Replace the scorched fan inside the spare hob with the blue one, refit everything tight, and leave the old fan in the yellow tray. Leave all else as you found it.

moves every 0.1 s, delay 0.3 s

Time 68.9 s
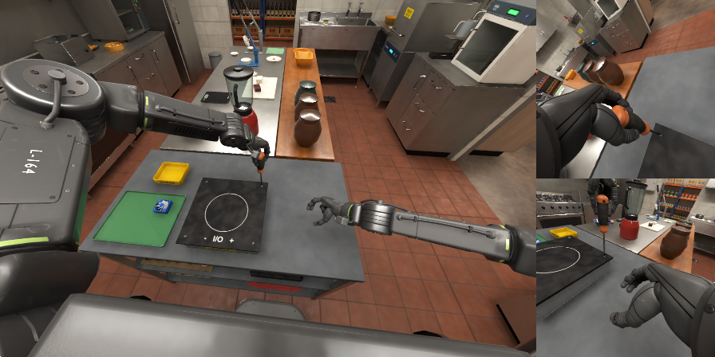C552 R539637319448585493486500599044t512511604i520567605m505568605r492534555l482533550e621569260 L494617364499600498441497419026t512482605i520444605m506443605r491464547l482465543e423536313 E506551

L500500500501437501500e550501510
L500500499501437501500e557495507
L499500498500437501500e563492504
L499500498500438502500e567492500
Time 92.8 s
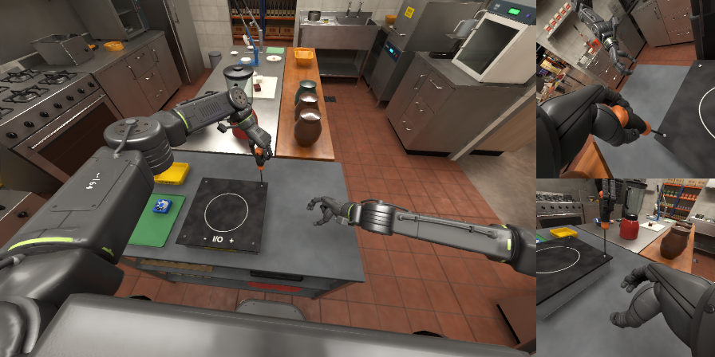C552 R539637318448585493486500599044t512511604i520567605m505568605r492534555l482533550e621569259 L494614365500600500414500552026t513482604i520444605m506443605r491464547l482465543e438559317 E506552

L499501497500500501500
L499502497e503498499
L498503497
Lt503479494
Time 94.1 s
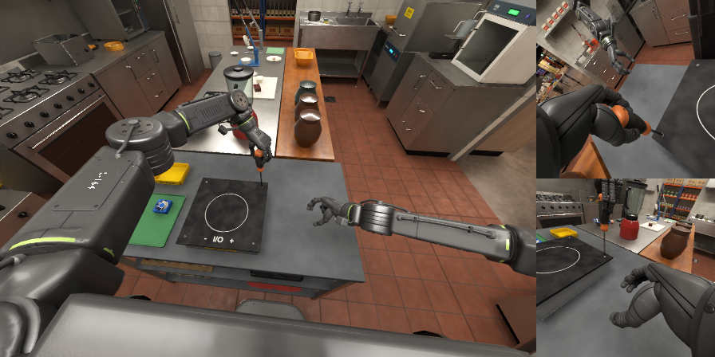C552 R539637318448585493486500599044t512511604i520567605m505568605r492534555l482533550e621569260 L493617365499600500415499552026t514482604i520443605m506443605r491464547l482465543e439560317 E506551

L499500498
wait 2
L498500498500496500500
L498500498500490500500
L498500498500479500500
L498500498501468500500e464494493
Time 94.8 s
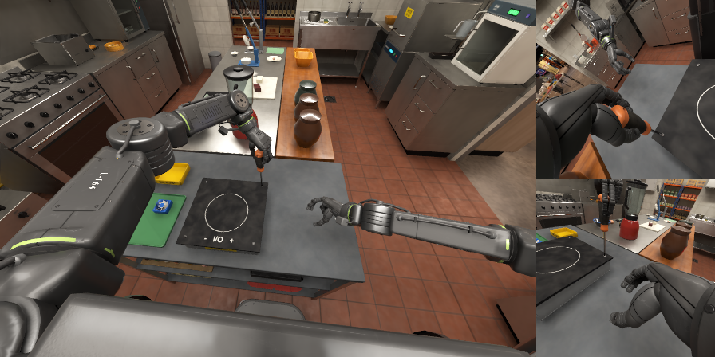C552 R539637319448585493486500599044t512511604i520567605m505568605r492534555l482533550e621569260 L494617365499600500414499552026t514482604i520443605m506443605r491464547l482465543e439560317 E506552

L498500497501456500500
L497500497501447499500e454482488
L498500496500441499500t500479494i498510497
L499500495500439498500e476458491
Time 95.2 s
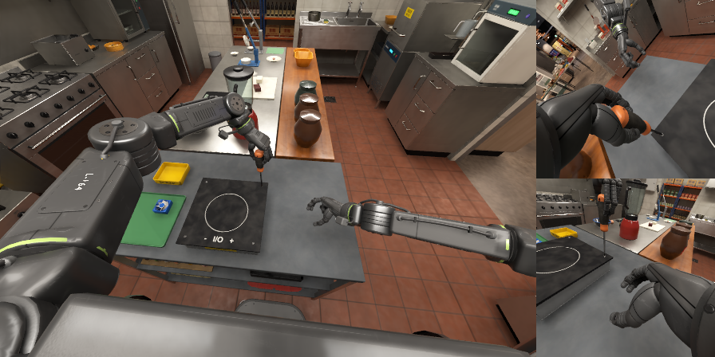C552 R539637319448585493486500599044t512511604i520567605m505568605r492534555l482533550e621569260 L493617365498600500405498530026t514482604i520443605m506443605r491464547l482465543e432559316 E506552

L500500495500443498500e494448495
L500500495500449498500e508448498
L500500494500451498500e510468500
L501500495500448499500e506491501
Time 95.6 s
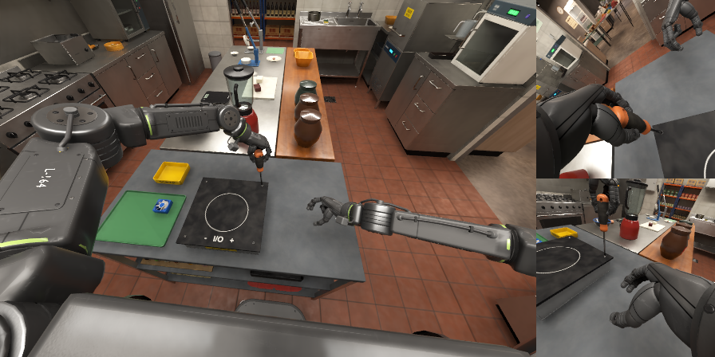C552 R539637319448585493486500599044t512511604i520567605m505568605r492534555l482533550e621569260 L493617365497600500406497466026t513482604i520443605m506443605r491464547l482465543e420551313 E506552

L501500497501442499500e508506504
L501499499502438499500
L502499501502437499500e529510511
L502499500502437499500e539505512
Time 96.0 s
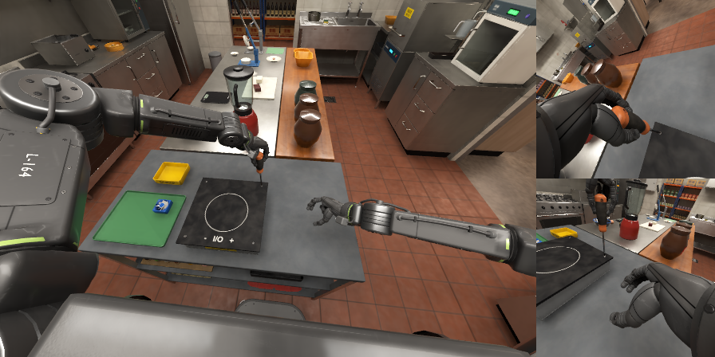C552 R539637319448585493486500599044t512511604i520567605m505568605r492534555l482533550e621569260 L493617363498600498438497422026t513482604i520444605m506443605r491464547l482465543e420538312 E506552

L503500500501437500500e549501512
L502500499501436501500e559494510
L502500498500436501500e564489506
L501500498500437501500e570487502
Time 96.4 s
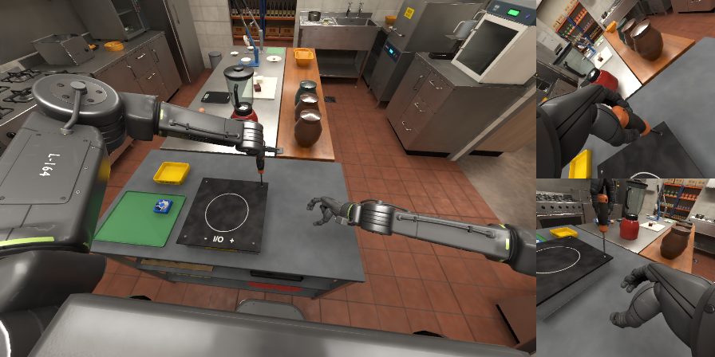C552 R539637319448585493486500599044t512511604i520567605m505568605r492534555l482533550e621569260 L494617363501600499501499400026t513482604i520444605m506443605r491464547l482465543e427541314 E506551

L501500499500439501500e568489497
L501500499500444501500e567491493
L502499499500455501500e557496492
L502499499500471500500
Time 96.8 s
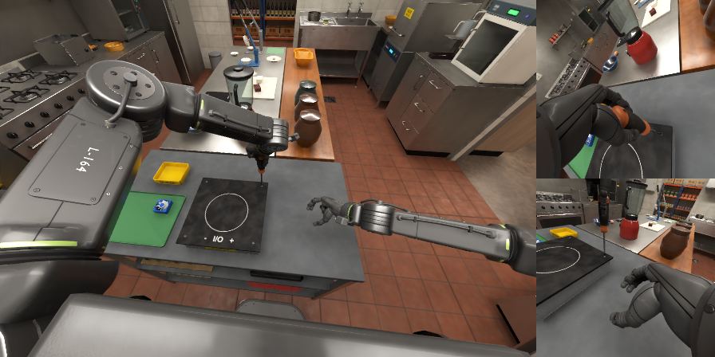C552 R539637319448585493486500599044t512511604i520567605m505568605r492534555l482533550e621569260 L494617364501600500565499424026t513482604i520444605m506443605r491464547l482465543e445538317 E506552

hold
L500500498499494500500
hold
Lt503479494i499510498
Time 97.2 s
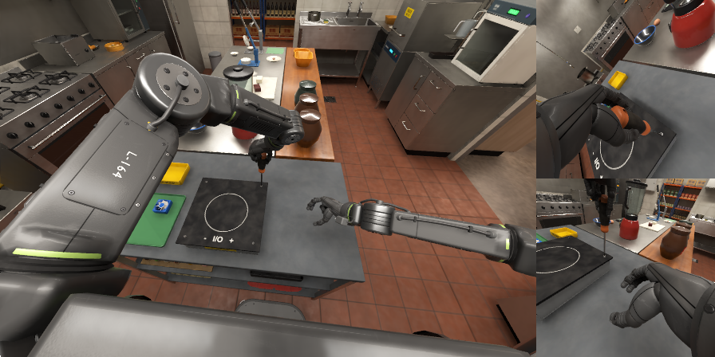C552 R538637319448585493486500599044t512511604i520567605m505568605r492534555l482533550e620569260 L495617364501600501592500461026t513482604i520444605m506443605r491464547l482465543e463535315 E506552

hold
L499499498500501500500
L499499499500504500500
L498497499500506500500
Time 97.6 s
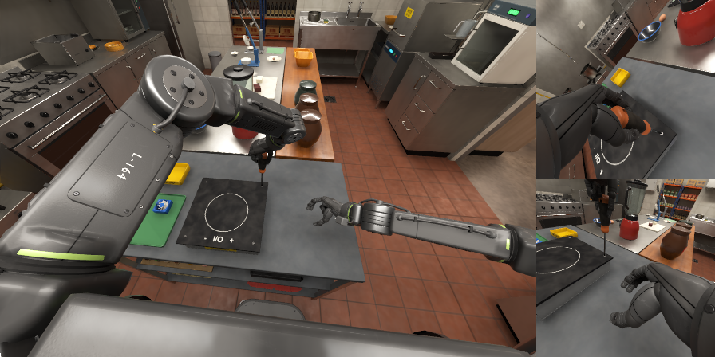C552 R539637319448585493486500599044t512511604i520567605m505568605r492534555l482533550e621569260 L495617364500600500593500464026t513482604i520443605m506443605r491464547l482465543e465535314 E506551

L498495499
L498492499500503499500
L499488498
L496485499500504499500
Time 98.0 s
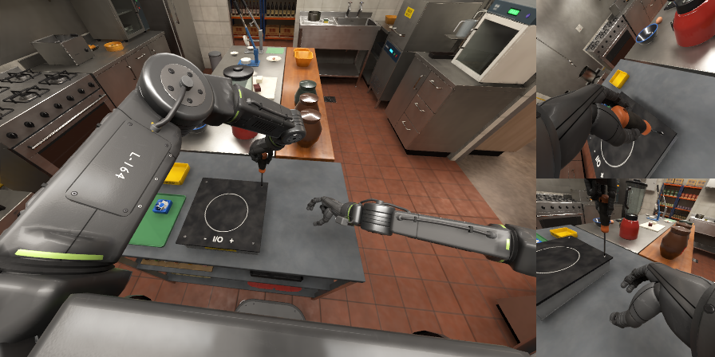C552 R539637319448585493486500599044t512511604i520567605m505568605r492534555l482533550e621569260 L495616364500600500592500460026t514482604i520443606m506443605r491464547l482465543e464534314 E506552

L488484500500514500500
L478487501500526500500
L466490502500540500500e443479498
L458493503500550500500e422489497
